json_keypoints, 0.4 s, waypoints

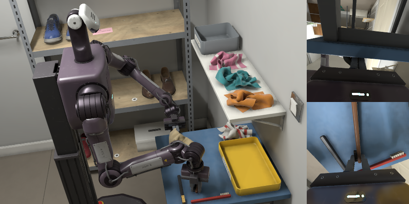R 436 -290 18, 0 0 -100, 93 -37 0, 19. L 419 77 18, -2 -100 0, 100 -2 -1, 2. Base. Camera 240 -1318 1207, 4 82 -57, 99 -12 -9
{"right": {"points": [435.6, -289.5, 137.8, 417.6, -282.4, 17.7, 454.2, -297.0, 17.8]}, "left": {"points": [421.4, 196.6, 18.9, 429.8, 76.4, 18.3, 408.0, 76.9, 18.5]}, "base": [0.0, 0.0, 0.000]}

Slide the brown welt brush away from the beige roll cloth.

{"right": {"points": [435.8, -300.1, 136.3, 420.5, -290.3, 16.3, 451.2, -310.7, 16.4]}, "left": {"points": [421.5, 196.7, 18.7, 430.6, 76.5, 18.1, 407.2, 77.0, 18.4]}, "base": [0.0, -0.1, 0.000]}
